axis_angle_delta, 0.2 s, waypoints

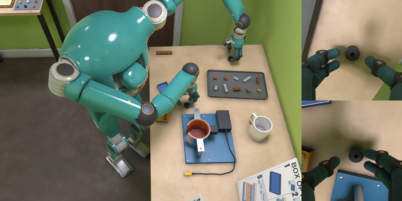R 299 190 45, 0 -1 -100, 45 89 -1, 40, tips 0 -29 145, 12 28 146, -12 28 146. L 281 592 45, -1 0 -100, -89 45 1, 42, tips 0 31 145, 12 -28 147, -12 -28 147. Base. Camera 742 -474 1262, -39 38 -84, 71 70 -2

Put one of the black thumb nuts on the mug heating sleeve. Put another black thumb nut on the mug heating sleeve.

right position: 0.4 0.6 -1.5; gripper: 3.1; thumb: 0.0 0.7 -0.2; index: 0.0 -0.6 -0.1; middle: 0.0 -0.6 -0.1
left position: -0.2 0.0 -1.8; gripper: 3.4; thumb: 0.0 -0.2 0.0; index: 0.0 0.2 0.0; middle: 0.0 0.2 0.0
